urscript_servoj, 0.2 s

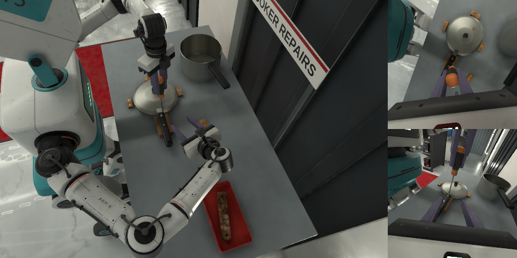R joints 92 57 -100 92 -24 69 -92, 429 -116 157, -24 86 -44, 96 29 5, 59. L joints 108 16 -78 95 -69 102 -151, 385 11 232, -3 -6 -100, 81 59 -5, 29. Torso joints 268. Base. Camera 301 -604 971, 17 48 -86, 95 -30 2
servoj([1.5986, 0.9956, -1.7377, 1.5996, -0.4256, 1.2098, -1.6128]) # right
rq_move(138) # right
servoj([1.8763, 0.2860, -1.3624, 1.6602, -1.2085, 1.7732, -2.6300]) # left
rq_move(197) # left
set_torso([0.268])
set_base([0.000, 0.000, 0.0000])

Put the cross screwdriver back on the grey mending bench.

servoj([1.4929, 1.0762, -1.6770, 1.6916, -0.3027, 1.0108, -1.6684]) # right
servoj([1.7827, 0.3679, -1.3296, 1.5905, -1.2183, 1.6715, -2.6545]) # left
rq_move(217) # left
set_base([0.000, 0.000, 0.0001])
